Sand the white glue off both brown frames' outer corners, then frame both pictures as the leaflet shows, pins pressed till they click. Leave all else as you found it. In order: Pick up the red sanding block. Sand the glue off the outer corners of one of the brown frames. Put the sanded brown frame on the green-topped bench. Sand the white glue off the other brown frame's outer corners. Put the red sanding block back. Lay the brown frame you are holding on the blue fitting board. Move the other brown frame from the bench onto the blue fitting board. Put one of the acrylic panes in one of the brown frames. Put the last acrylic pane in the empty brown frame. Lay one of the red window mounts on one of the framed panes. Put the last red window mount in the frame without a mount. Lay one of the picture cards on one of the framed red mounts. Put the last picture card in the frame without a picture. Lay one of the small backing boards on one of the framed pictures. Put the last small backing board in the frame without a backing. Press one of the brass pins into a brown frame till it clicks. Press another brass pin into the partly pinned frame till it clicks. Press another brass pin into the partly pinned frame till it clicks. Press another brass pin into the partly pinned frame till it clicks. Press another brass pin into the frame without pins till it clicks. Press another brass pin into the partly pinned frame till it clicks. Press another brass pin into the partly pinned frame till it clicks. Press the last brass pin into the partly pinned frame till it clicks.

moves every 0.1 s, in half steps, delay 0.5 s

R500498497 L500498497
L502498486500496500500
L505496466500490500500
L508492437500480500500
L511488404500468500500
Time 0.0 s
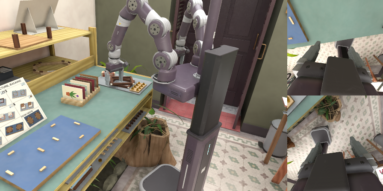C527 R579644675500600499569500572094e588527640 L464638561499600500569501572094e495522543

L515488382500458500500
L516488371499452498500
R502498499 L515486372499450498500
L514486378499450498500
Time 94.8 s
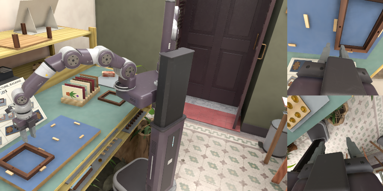C527 R555654670500600501570499572071e551539632 L374674461498600499450498413033e422579493

L548498584502576499500
L545500581500576497500
L544500582500576497500
L541500582502576499500
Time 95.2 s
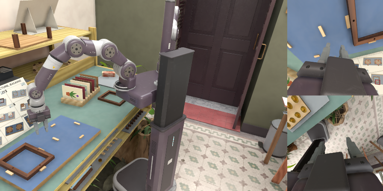C527 R555654670500600501570499572071e551539632 L383674477498600499415498447033e425568501

L540500577502576499500
L537498577500576500500
L536498575500576500500
L536500575502576499500
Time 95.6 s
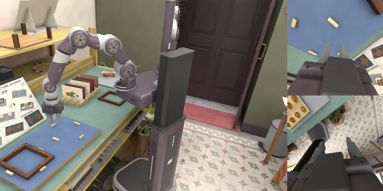C527 R555654670500600501570499572071e551539632 L393674495498600499400498502033e428560510

L532500573502576499500
L531500572500576500500
L531500572500578500500
L528500569502576499500
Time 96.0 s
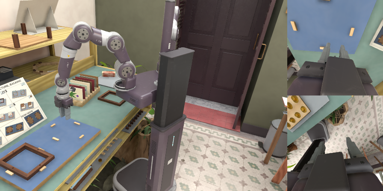C527 R555654670500600501570499572071e551539632 L401674512498600499417499556033e431555520

L527500570502576499500
L526500568500576500500
L524500567500576500500
L524500567502576499500
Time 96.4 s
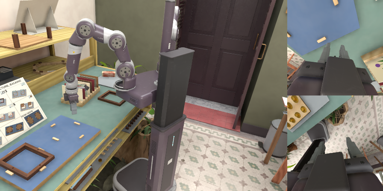C527 R555654670500600501570499572071e551539632 L408674528498600499461500592033e433553530

L524500567502576499500
L524500567500576500500
L524500567500576500500
L525500564502574499500
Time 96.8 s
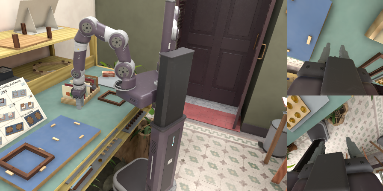C527 R555654670500600501570499572071e551539632 L414675543498600499517501599033e435551540

L528500564502576499500
L529500563502576499500
L529500563500576500500
L531500562500576500500
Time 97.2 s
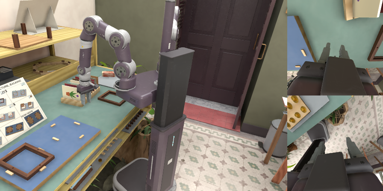C527 R555655670500600500570499572071e551539632 L419675558498600499568502573033e438551550

L535500561502574499500
L537500560502576499500
L536500563502576499500
L536500563500576497500
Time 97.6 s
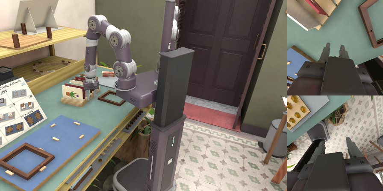C527 R555655670500600500570500572071e551539632 L426675572499600500597501524033e442551560

L536500565502576499500
L536502565502578499500
L536500568502578499500
L537500567500574500500
